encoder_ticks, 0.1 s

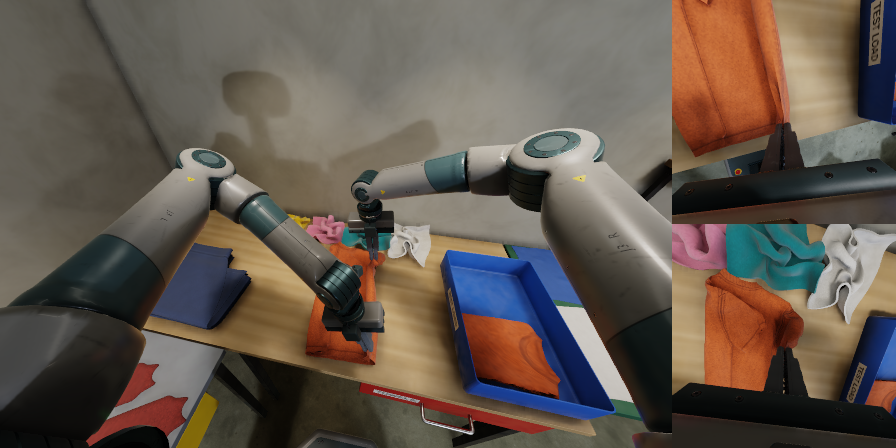R joints 100 6 -120 80 -78 72 69, 646 -27 116, 0 -16 -99, 0 -99 16, 3. L joints 91 18 -119 131 -119 52 -59, 382 -27 67, 0 -31 -95, 0 -95 31, 3. Torso joints 742. Base. Camera 140 15 676, 75 12 -65, 16 -99 0
3185,2117,681,2961,1163,2872,2835,3,3086,2247,695,3535,695,2645,1382,3,742,0,0,2048

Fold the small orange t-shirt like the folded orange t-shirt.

3175,2060,683,2904,1172,2898,2838,0,3064,2320,689,3566,632,2607,1365,5,742,0,0,2048
